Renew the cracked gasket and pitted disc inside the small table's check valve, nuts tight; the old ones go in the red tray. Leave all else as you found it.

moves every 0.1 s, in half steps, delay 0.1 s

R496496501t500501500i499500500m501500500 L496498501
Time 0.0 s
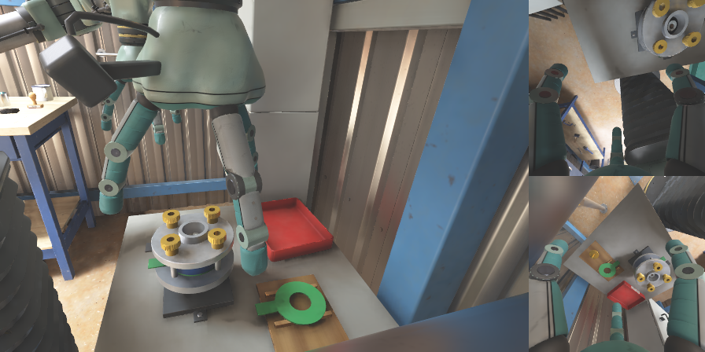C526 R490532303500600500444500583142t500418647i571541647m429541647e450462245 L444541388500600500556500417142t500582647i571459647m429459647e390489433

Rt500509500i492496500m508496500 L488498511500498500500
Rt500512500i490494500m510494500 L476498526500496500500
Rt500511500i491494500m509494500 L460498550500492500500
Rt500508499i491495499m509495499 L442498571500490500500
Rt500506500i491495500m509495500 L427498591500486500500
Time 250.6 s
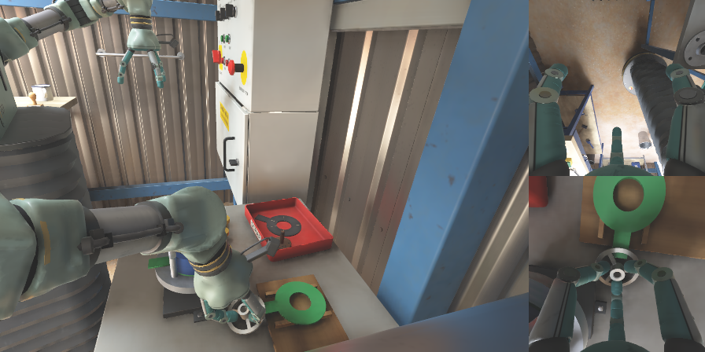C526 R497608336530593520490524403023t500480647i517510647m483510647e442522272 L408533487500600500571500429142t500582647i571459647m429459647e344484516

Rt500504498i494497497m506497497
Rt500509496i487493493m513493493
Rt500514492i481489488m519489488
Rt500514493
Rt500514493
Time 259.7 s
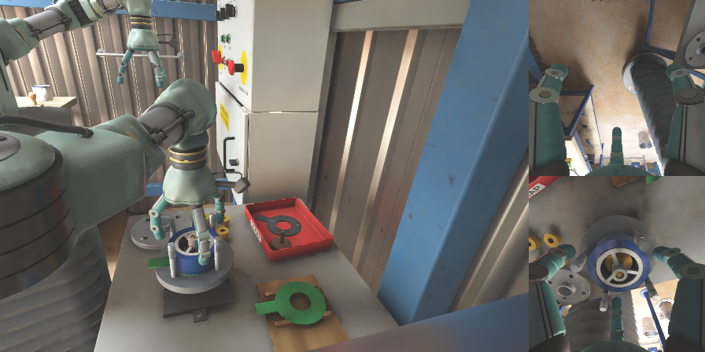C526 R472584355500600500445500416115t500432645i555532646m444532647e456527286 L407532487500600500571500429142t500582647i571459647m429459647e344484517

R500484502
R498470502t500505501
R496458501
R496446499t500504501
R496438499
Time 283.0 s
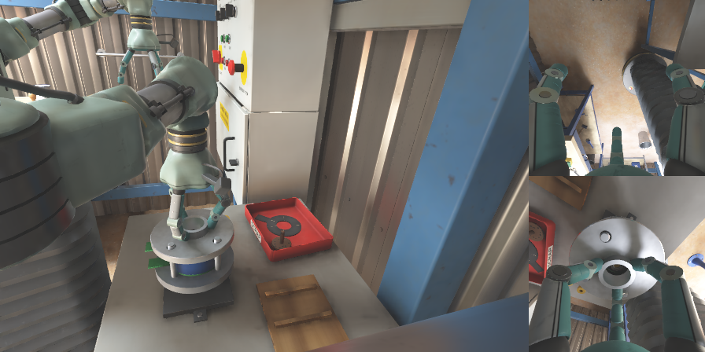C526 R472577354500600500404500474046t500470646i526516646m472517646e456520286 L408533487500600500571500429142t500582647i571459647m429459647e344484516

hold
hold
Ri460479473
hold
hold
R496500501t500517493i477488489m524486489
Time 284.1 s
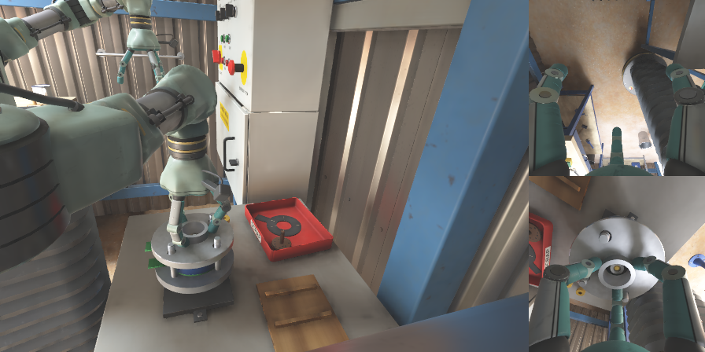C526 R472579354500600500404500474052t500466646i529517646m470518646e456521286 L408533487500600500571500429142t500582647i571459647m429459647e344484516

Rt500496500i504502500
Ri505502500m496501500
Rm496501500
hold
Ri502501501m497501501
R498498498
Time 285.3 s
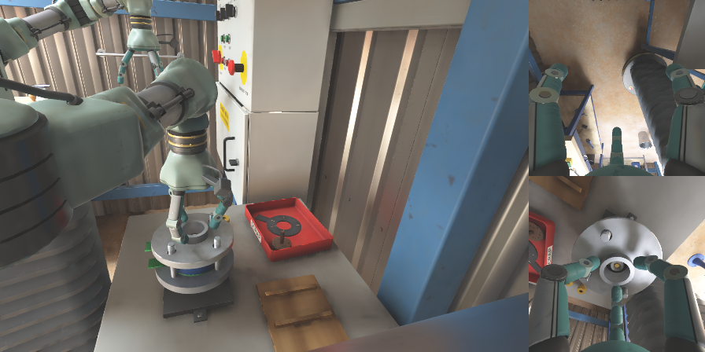C526 R472576354500600500404500474057t500463646i531518646m468518646e456520286 L408533487500600500571500429142t500582647i571459647m429459647e344484516

R496446499i501500500
R496462499
Rt500501500
R498492500
hold
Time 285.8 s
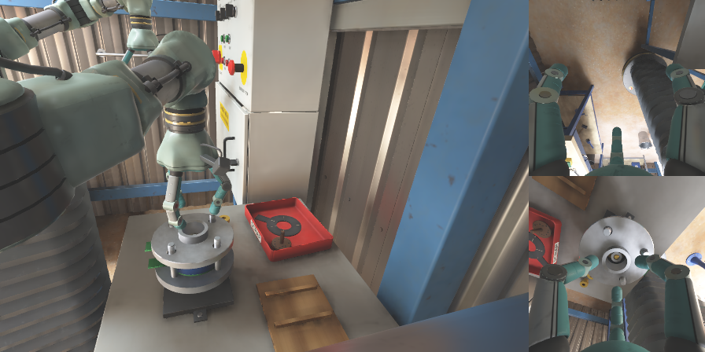C526 R472568354500600500404500474060t500462647i533519647m467519647e457518286 L408533487500600500571500429142t500582647i571459647m429459647e344484516

hold
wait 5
R500498518500488500500t500506500i496498500m505497500
R502500538500474500500
R504502567500456500500t500506500i496498500m505497500
R507504589500442500500t500505500i496498500m505497500
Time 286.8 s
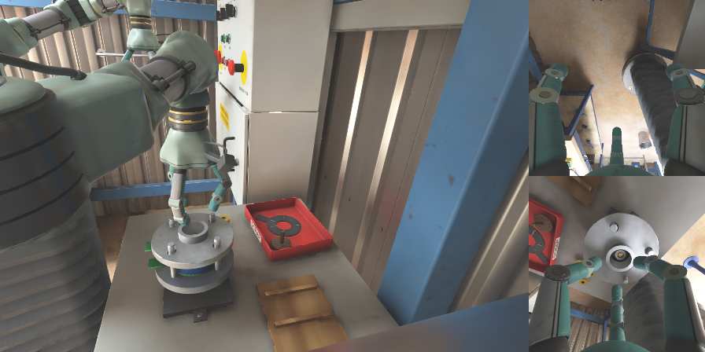C526 R473568358500600500406500466051t500467647i530517646m471517647e458518288 L408533487500600500571500429142t500582647i571459647m429459647e344484516

R509506607500428500500i496498500
R511508618502418500500t500504499i496497499m505497499
R512524620502412498500t500500499i498499500m501500500
R510542614502408498500i499499500
R510566602502408498500t500499500
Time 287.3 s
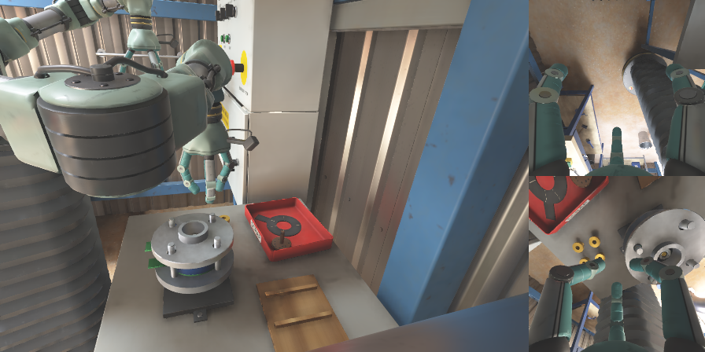C526 R476572380499600500436500423041t500472646i525515646m476514647e469519307 L408533487500600500571500429142t500582647i571459647m429459647e344484516

R509584590500410500500
R507596580500412500500
R506598576502412500500
R507592570502418500500
R505582562502428500500
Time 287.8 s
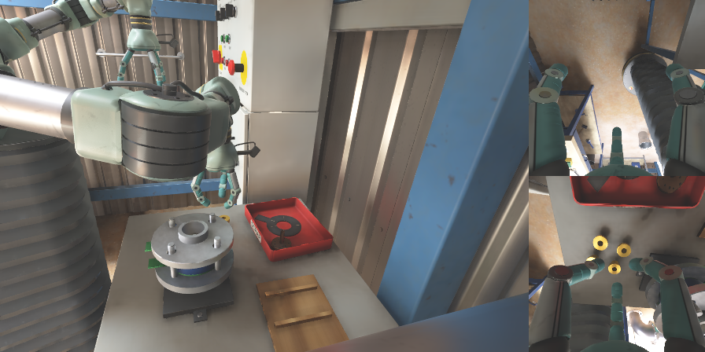C526 R478589398499600500493499400042t500471646i525514646m475515647e473525326 L408533487500600500571500429142t500582647i571459647m429459647e344484516

R504564548502442498500
R501548535502458498500
R500528520502474498500
hold
hold
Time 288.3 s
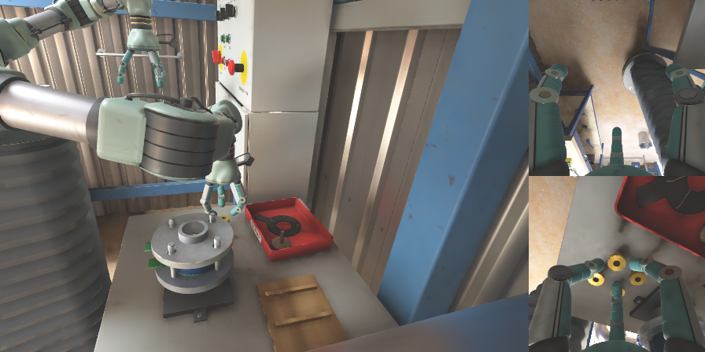C526 R479601406500600500527500404042t500471646i525514646m475515647e474530336 L408533487500600500571500429142t500582647i571459647m429459647e344484516

hold
hold
R500512498
R500526498
R500536498
R500536498
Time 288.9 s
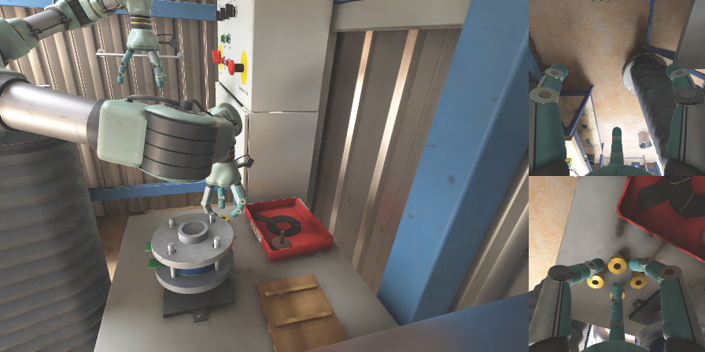C526 R479603406500600500528500404042t500471646i525514646m475515647e473531337 L408533487500600500571500429142t500582647i571459647m429459647e344484516

R500524498
hold
R498504498500500500500
hold
R498498498
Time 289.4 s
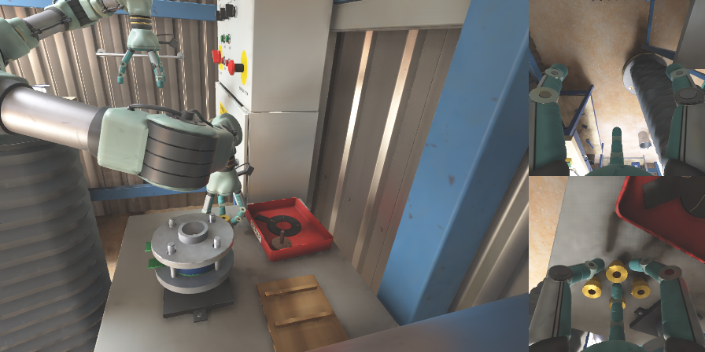C526 R479608406500600500528500404042t500471646i525514646m475515647e473534337 L408533487500600500571500429142t500582647i571459647m429459647e344484516

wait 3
R500496498
hold
hold
Rt500508500i493496500m505497499
Rt500510500i491495500
Rt500504500i494497500m505497500
Rt500499500i496498500m504498500
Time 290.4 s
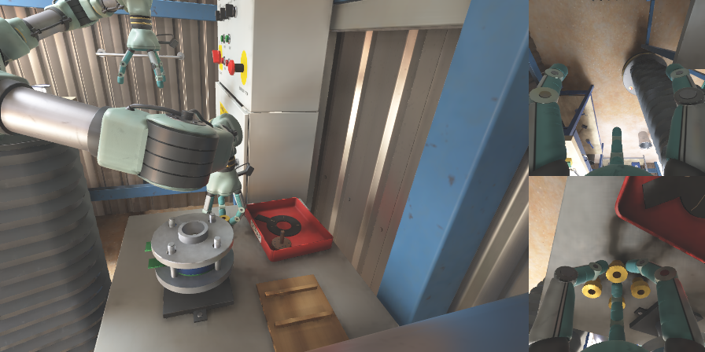C526 R479608406500600500528500404030t500478647i520511647m479513646e473534337 L408533487500600500571500429142t500582647i571459647m429459647e344484516

Rt500501500i498499500m500499500
Rt500508497i491495496m507496496
Rt500514495i485491492m514492493
Rt500514494i484490491m516491492
R500494498t500510496i488492493m513493494
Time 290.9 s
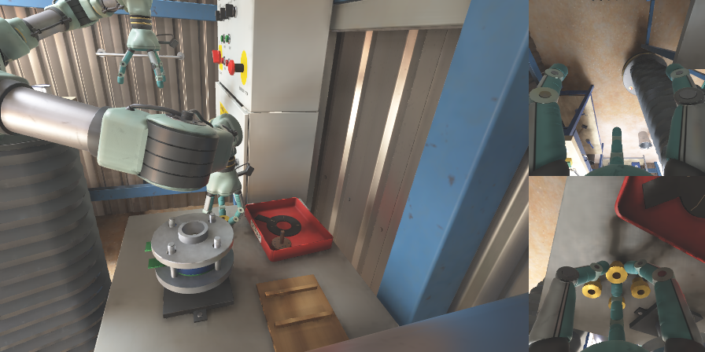C526 R479608406500600500528500404026t500479646i517511646m480511646e473534337 L408533487500600500571500429142t500582647i571459647m429459647e344484516

R500488498i488492494
R500480498
R498474498t500510496
R498476498
R498482498
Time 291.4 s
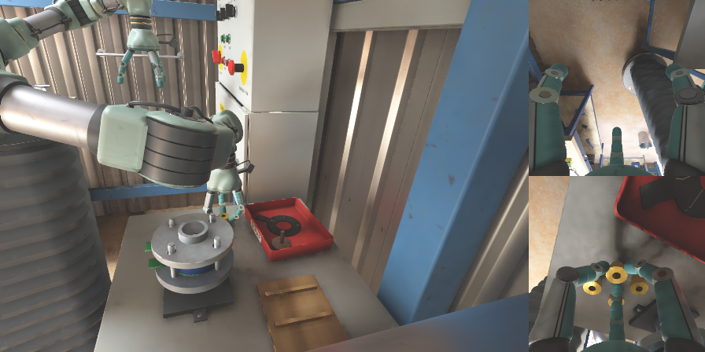C526 R479605406500600500528500404026t500479646i517510646m480511646e473533337 L408533487500600500571500429142t500582647i571459647m429459647e344484516

Rt500512495i486492493m515492493
Rt500513494i484491492m517491492
Rt500515493i483489490m518490490
hold
hold
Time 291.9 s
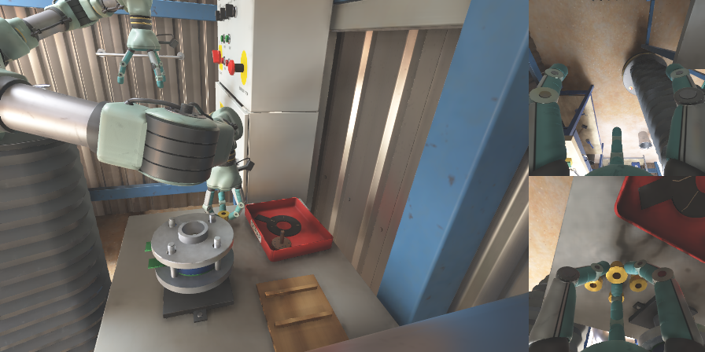C526 R479604406500600500528500404026t500480646i517511646m481511646e473532337 L408533487500600500571500429142t500582647i571459647m429459647e344484516

R498490500m518491491
R498482498
R497470497500498500500
R496458491500492500500
R492444473500474500500
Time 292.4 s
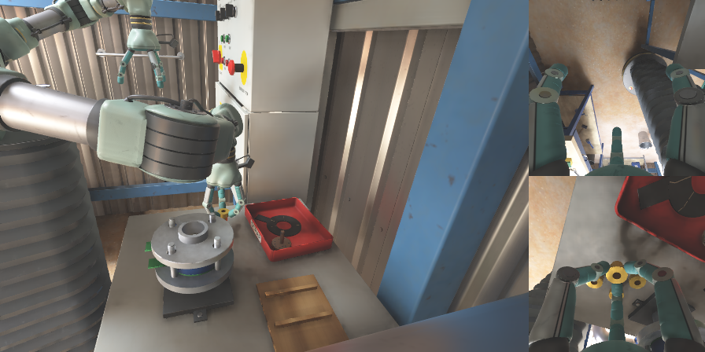C526 R479601406500600500528500404026t500480646i517510646m481512646e474531337 L408533487500600500571500429142t500582647i571459647m429459647e344484516

R489432451500454500500
R485418430500434500500
R482408416500422500500
R478402409500414500500i482490490
R477402405500410500500
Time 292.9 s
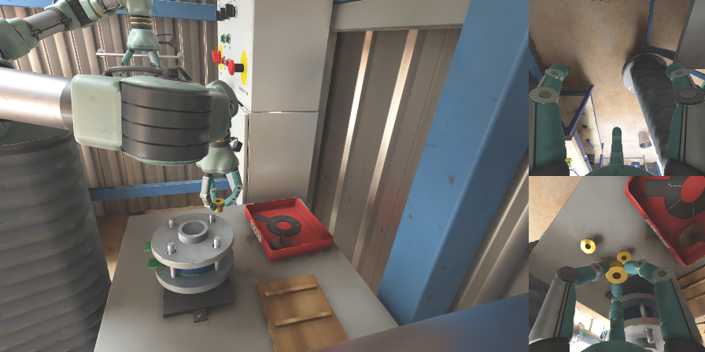C526 R477587395501600500562500421026t500480646i517510646m481512646e474520326 L408533487500600500571500429142t500582647i571459647m429459647e344484516

R477406401498410502500
R475414395498410502500
R474432387498408500500
R471452377500408500500
R470472371500408500500
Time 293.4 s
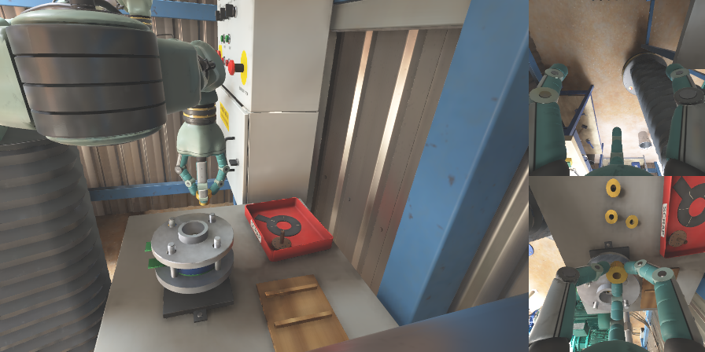C526 R473570374500600500596500473026t500480646i517511646m481511646e468508306 L408533487500600500571500429142t500582647i571459647m429459647e344484516

R470486369500410500500
R471494377498416500500
R474496389498424500500
R479496412498438500500
R482498434498454500500
